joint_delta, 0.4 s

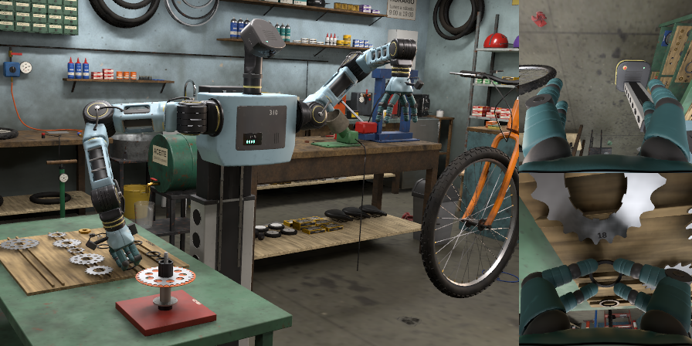R joints 89 126 -130 110 -84 57 -19, 156 -470 10, 1 32 -95, -100 7 2, 16, tips 19 -16 110, 19 17 110, -19 18 110, -19 -18 110. L joints 11 128 10 107 133 -98 109, 352 369 444, 0 0 -100, 0 -100 0, 112, tips 19 66 131, 19 -66 131, -19 -66 131, -19 66 131. Torso joints 720. Base. Camera 1720 -1132 595, -81 57 -17, 57 82 4

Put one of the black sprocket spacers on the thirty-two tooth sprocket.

R501499497499501499500485t500502498i500496496m500494496r500505496 B500500500
